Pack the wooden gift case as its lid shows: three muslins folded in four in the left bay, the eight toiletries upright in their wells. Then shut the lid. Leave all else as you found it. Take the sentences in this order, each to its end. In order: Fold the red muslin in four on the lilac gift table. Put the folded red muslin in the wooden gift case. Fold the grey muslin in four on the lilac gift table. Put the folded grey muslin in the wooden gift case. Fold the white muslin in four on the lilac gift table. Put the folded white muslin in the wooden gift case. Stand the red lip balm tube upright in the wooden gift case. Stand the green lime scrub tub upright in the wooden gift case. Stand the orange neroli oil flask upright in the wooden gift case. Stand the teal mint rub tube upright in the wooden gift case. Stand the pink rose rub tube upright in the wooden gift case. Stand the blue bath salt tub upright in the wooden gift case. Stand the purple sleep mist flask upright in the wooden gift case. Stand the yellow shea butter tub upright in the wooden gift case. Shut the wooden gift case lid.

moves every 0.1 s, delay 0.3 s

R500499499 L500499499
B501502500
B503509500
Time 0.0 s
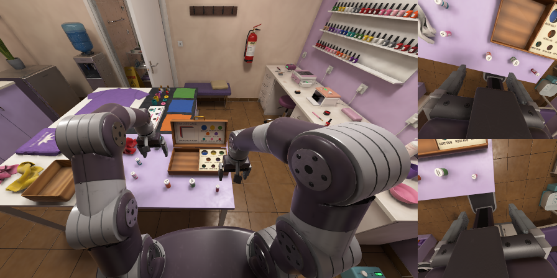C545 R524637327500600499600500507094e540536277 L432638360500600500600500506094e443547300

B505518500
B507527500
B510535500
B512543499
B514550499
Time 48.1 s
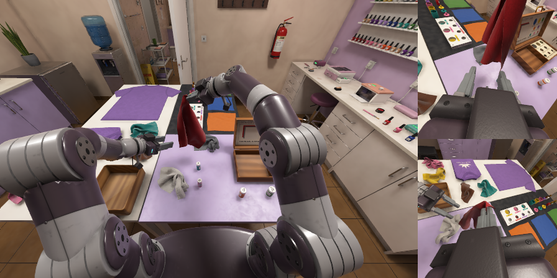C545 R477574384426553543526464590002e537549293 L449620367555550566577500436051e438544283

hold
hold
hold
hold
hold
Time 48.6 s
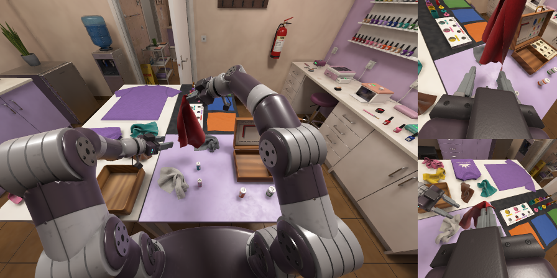C545 R477574384426553543526464590002e537549293 L449620367555550566577500436051e438544283

hold
hold
hold
hold
hold
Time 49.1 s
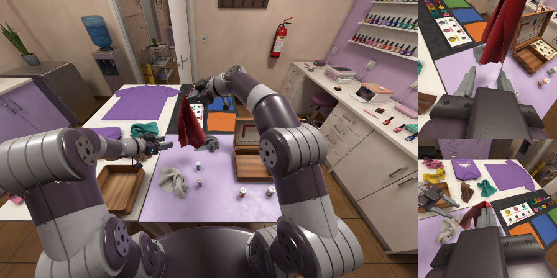C545 R477574384426553543526464590002e537549293 L449620367555550566577500436051e438544283

hold
hold
hold
hold
hold
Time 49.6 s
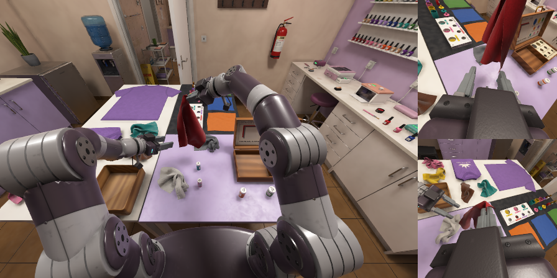C545 R477574384426553543526464590002e537549293 L449620367555550566577500436051e438544283

hold
hold
hold
hold
L505499497500501500500
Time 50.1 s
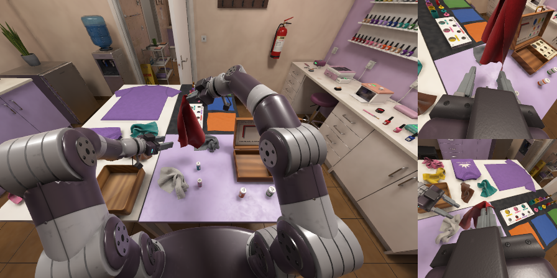C545 R477574384426553543526464590002e537549293 L449620367555550566577500436051e438544283

L510500495500501500495
L517500493500501500500
L522500491500502500496
L523502492500503499500
L521502495
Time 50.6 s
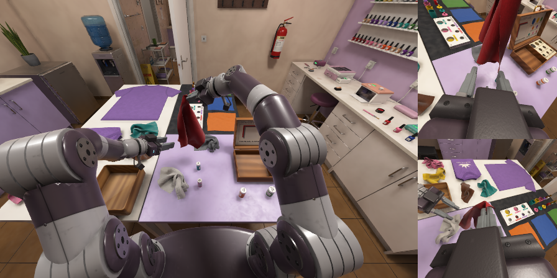C545 R477574384427553543526464590002e537549293 L454620366556550566576500435046e440544281

L519503498500502500500
L516504500500502500497
L514505504
L512506507
R500499499500499500500 L510508510
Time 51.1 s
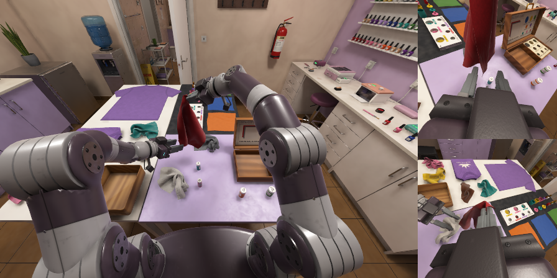C545 R477574384426553543526464590002e537549294 L465623365559550563573500432039e443544281

L508508511
L505506510
L503504506
L501502502
hold
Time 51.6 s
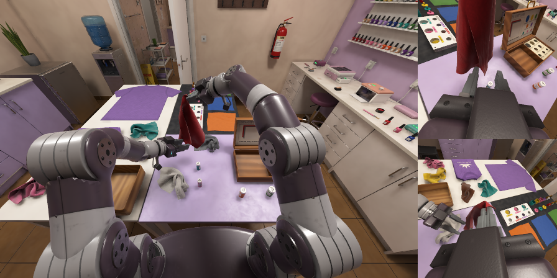C545 R477574384426553542525464590002e537549294 L469627370559550563573500432039e444547287

L500499499
hold
hold
L501499499500500500490
L500499499
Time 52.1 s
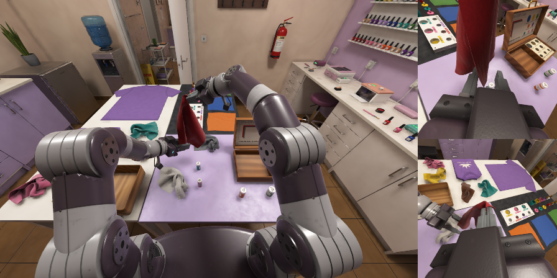C545 R477574384426553542525464590002e537549294 L470627371559550563573500432039e444548289

L500499499500500500480
L499499500
L499499500500500500491
hold
L500499500
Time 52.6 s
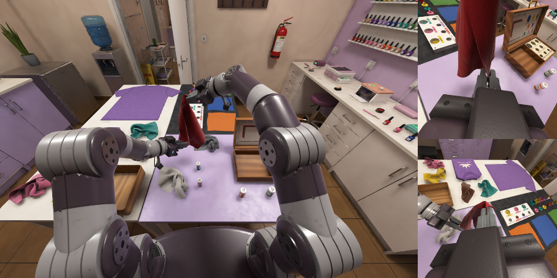C545 R477574384426553542525464590002e537549294 L469627371559550563573500432009e444548289

hold
L500499499
hold
hold
hold
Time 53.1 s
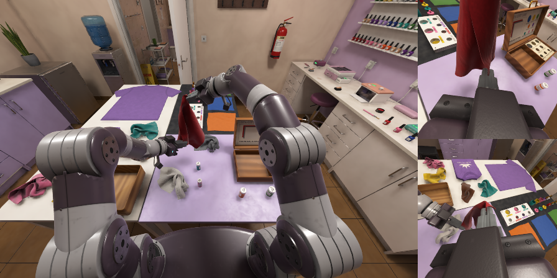C545 R477574384426553542525464590002e537549294 L469627372559550563573499432002e444548289

hold
hold
hold
hold
R503500498500500499500 L500498499500500502500
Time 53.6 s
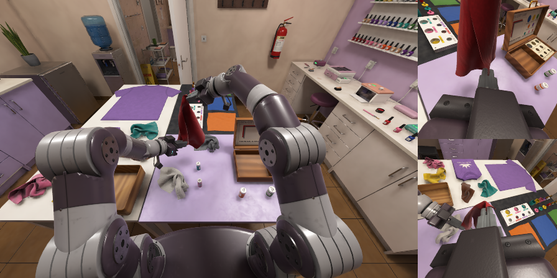C545 R477574384426553542525464590002e537549294 L469627372559550563573499432002e444548289

R505502497501500498500 L500496499500501505500
R508505496501499497500 L500493498500503508500
R511507496501499496500 L499492498499503511500
R513509496501499495500 L498492499499503513500
R513510495500498495500 L498491499499504513500
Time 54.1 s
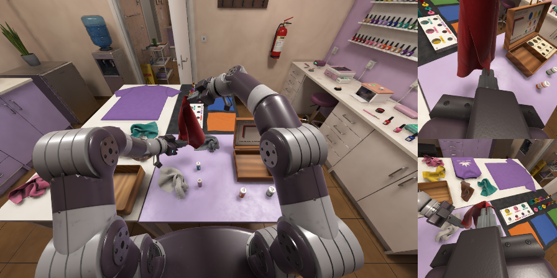C545 R479576383428555542523462590002e538549293 L469625371556555561571506430002e445546287

R513509495500498495500 L498490499498504513500
R513509495501498495500 L497490499498504513500
R513509495501498495500 L497490499499504513500
R513509495500499495500 L497490499499503513500
R513509495501499495500 L498490498499503514500
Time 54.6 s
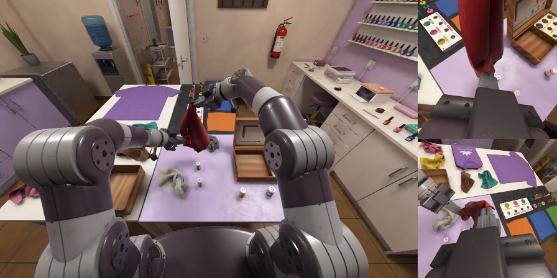C545 R486581382431560541518460590002e539549291 L468621371546569556564519425002e447541283

R513510495501499496500 L498490498499504514500
R513510495500498496500 L498490499499504513500
R513509495501498495500 L497490499499504513500
R513509496501499495500 L496490499499504513500
R513509495500499495500 L497490499499504513500
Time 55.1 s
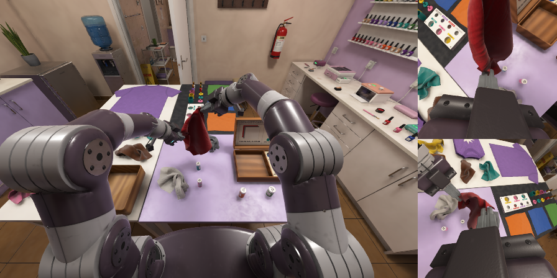C545 R493587379436566539511457590002e541549289 L466616371529580552551533420002e450538280

R513509495500498495500 L497490499499504514500
R513509495501498495500 L497490498499504514500
R513509495501499495500 L496489499499503513500
R513509495501499495500e502475500 L496489499498503513500e502501500
R513510495501498495500 L496489499499504514500
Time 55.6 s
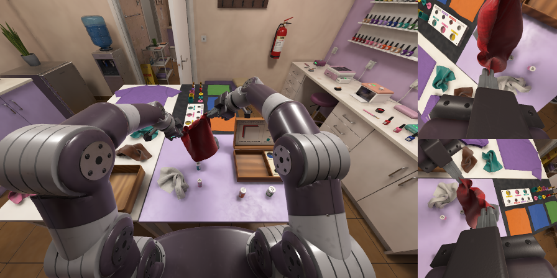C545 R500592378440570539505455589002e542548287 L464611371514586549537541417002e452537278

R513511495500498495500 L496489500499504514500
R513509495501499495500 L497488499499504513500
R513508495501499495500 L497488499499503513500
R512508495501499495500 L496489499499503513500
R512508496500498495500 L496489499499503512500
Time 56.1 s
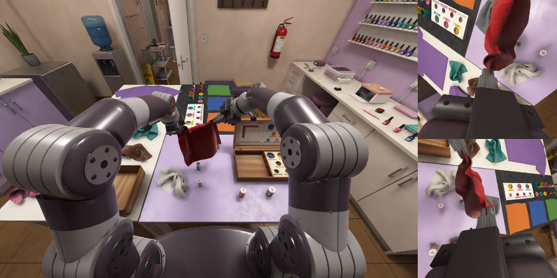C545 R508599375446575539498453588002e543542286 L462605371493588546518547413002e454537278

R509506497500499497500 L498492499499503509500
R505504498500499498500 L499495499499502506500
R502501498
Re500496500 Le500501500
hold
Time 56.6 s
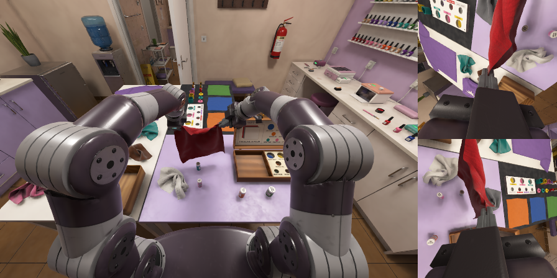C545 R512602374450578538493453588002e544543286 L461601371480587545506547412002e456538279

hold
hold
hold
hold
R500499499 L499499499
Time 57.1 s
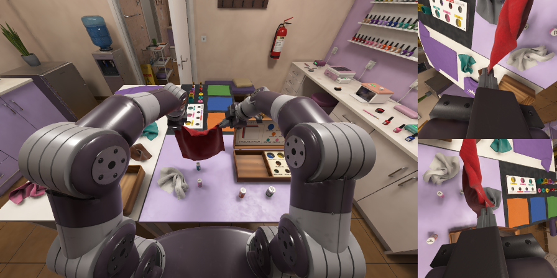C545 R513602374450578538493453588002e544542286 L461601371480587545506547412002e456538279

R501499499
R502499499 L498499499
R503499499 L497499499
R504499499e501496500 L496499498e499501500
R504499499 L496499498e499500499
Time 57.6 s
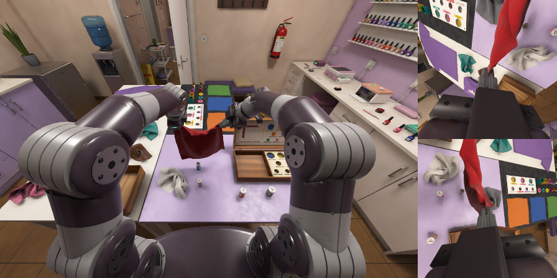C545 R513602374450578538493453588002e544542286 L460601371480587545506547412002e456538279

R503500499 L496499499
R503500499 L496499499
R504499499 L496499498
R504499499 L496499498
R503499499 L496499498
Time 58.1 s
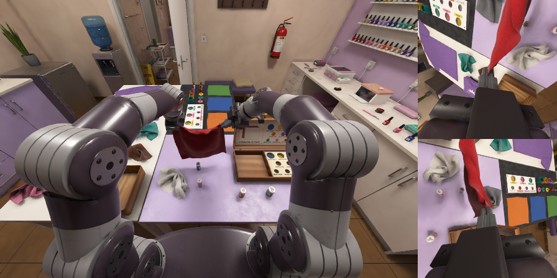C545 R515603374450578538493453588002e545541286 L458601371480587545506547412002e455538279

R503499499 L496499499
R504499500 L496499499
R504499500 L496499499
R503499499 L496499499
R503499498 L497499498
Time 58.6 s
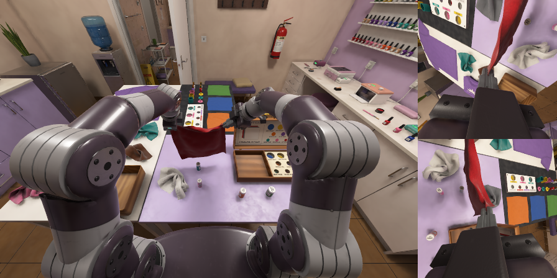C545 R518603375450578538493453588002e545541286 L456601371480587545506547412002e455538278

R503499499 L497499498
hold
hold
hold
hold
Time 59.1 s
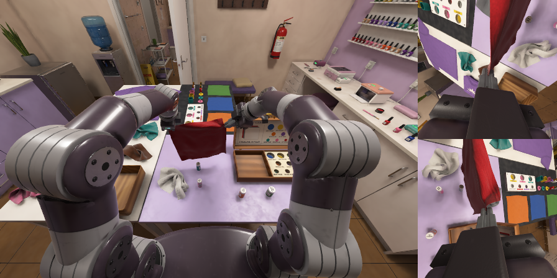C545 R519603375450578538493453588002e545541287 L454601371480587545506547412002e454538278

R500499498
hold
hold
hold
hold
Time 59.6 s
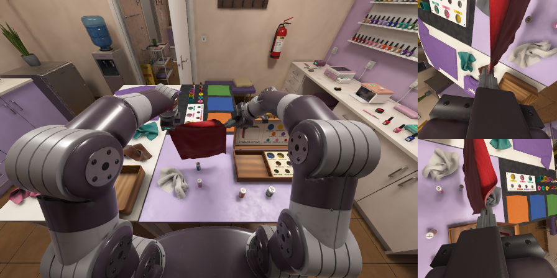C545 R519603375450578538493453588002e545541287 L455601371480587545506547412002e454538278

hold
hold
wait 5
R501499497501501499500 L500497498
R501499495500502499500 L502494497500501500500
R502499491500503498500 L503491494500502499500
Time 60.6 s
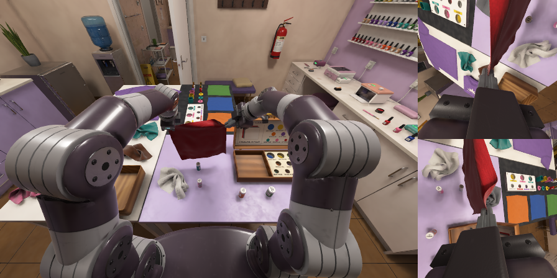C545 R519603375450578538493453588002e545541287 L455601371480587545506547412002e454538278

R503499489500503497500 L504488493500503499500
R503498487500504497500 L505486492500503499500
R503498487499504497500 L506486492499503499500
R503499487499504496500e499493487 L506487492499503499500e500500497
R503499489500504496500e499493488 L505487494500503499500e499497494
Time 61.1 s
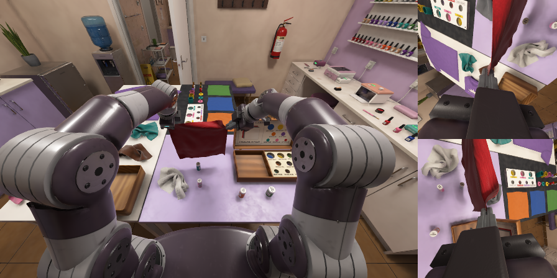C545 R520603371456580541497453588002e545539281 L456596368482587546503547412002e454537275

R503499491500503498500 L504490495500502499500
R502499493499502499500 L502494496500502499500
R501500496499501499500
L500499499
L500499499
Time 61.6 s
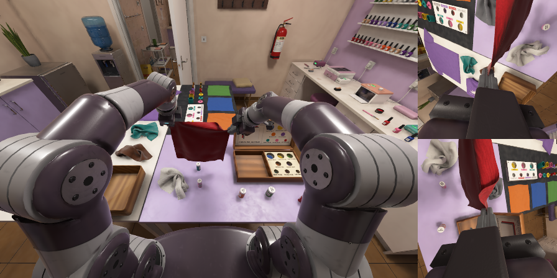C545 R522603366462582543500454589002e544538275 L459591366486588546500546411002e453536272

hold
hold
B495500500
B486499500
B474498500
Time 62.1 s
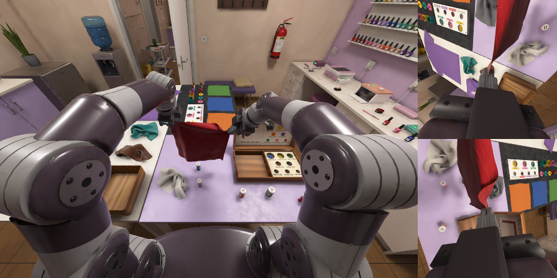C545 R522603365463583542500455589002e544537275 L459591365486588545500546411002e453536272

B463497500
B453497500
R500498497501500500500 B446497500
B441496500
B437496500
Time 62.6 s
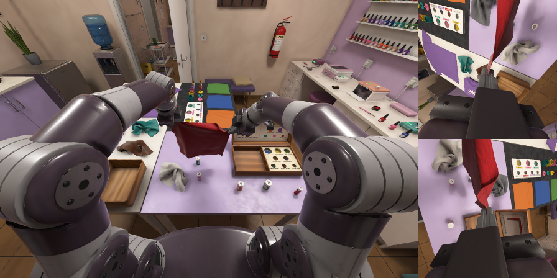C545 R522603364463583542500454589002e544537276 L459591364486588546500546411002e453536273

B436496500
R500499499 B438496500
B441496500
B446496500
B454497500
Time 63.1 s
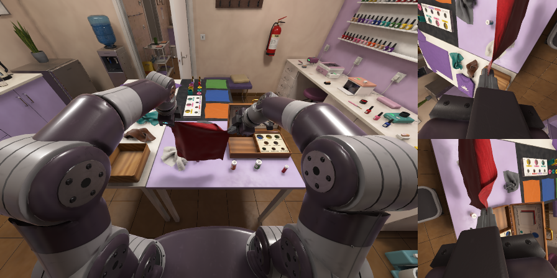C545 R522603365463582543500454589002e544537275 L459591365486588546500546411002e453536272

B464498500
B474498500
B486499500
hold
hold
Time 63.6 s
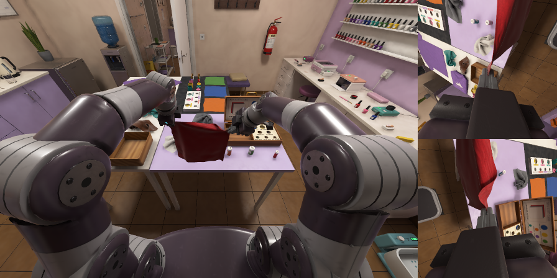C544 R522603366463582543500454589002e544538276 L459591366486588546500546411002e453536273

hold
hold
hold
hold
hold
